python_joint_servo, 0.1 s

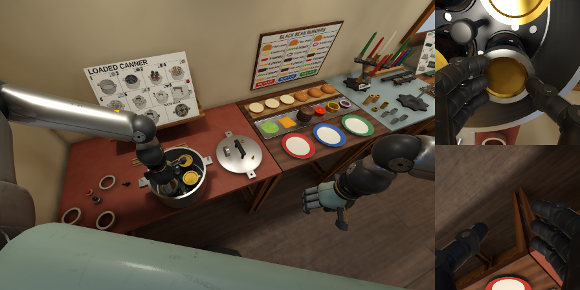R joints 107 64 -126 135 -69 -10 70, 354 -297 1009, 1 1 -100, 6 100 1, 45, tips 0 -30 145, 23 32 147, 0 32 147, -23 33 147. L joints 96 52 -126 127 -62 -15 -165, 373 251 952, 1 0 -100, -82 -57 -1, 38, tips 0 29 145, 23 -29 147, 0 -27 147, -23 -27 147. Torso joints 871. Base. Camera 127 10 1589, 59 10 -80, 16 -99 0
right.servo_j([1.873, 1.125, -2.204, 2.356, -1.213, -0.166, 1.217])
right.gripper.move(0.045)
right.move_thumb(0.000, -0.030, 0.145)
right.move_index(0.023, 0.032, 0.147)
right.move_middle(0.000, 0.032, 0.147)
right.move_ring(-0.023, 0.033, 0.147)
left.servo_j([1.683, 0.903, -2.193, 2.217, -1.090, -0.264, -2.882])
left.gripper.move(0.038)
left.move_thumb(0.000, 0.029, 0.145)
left.move_index(0.023, -0.029, 0.147)
left.move_middle(0.000, -0.027, 0.147)
left.move_ring(-0.023, -0.027, 0.147)
torso.move(0.871)
base.move(0.000, 0.000, 0.000)

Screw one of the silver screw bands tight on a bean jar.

right.servo_j([1.867, 1.128, -2.203, 2.355, -1.211, -0.171, 1.215])
right.move_index(0.023, 0.033, 0.147)
right.move_middle(0.000, 0.032, 0.146)
left.servo_j([1.690, 0.890, -2.192, 2.219, -1.105, -0.258, -2.723])
left.gripper.move(0.041)
left.move_thumb(0.000, 0.031, 0.146)
left.move_index(0.023, -0.027, 0.147)
left.move_middle(0.000, -0.027, 0.146)
left.move_ring(-0.023, -0.028, 0.147)
torso.move(0.872)
